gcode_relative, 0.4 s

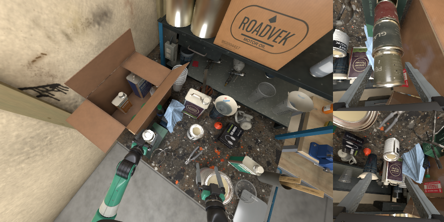R 228 -200 323, 76 0 -65, 0 100 0, 80. L 353 132 263, 75 -15 -64, 18 98 -1, 80. Base. Head 10 69. Camera 255 10 943, 36 6 -93, 17 -98 0

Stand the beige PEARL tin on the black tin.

T2 G91 G1 X-50.4 Y8.2 Z25.8
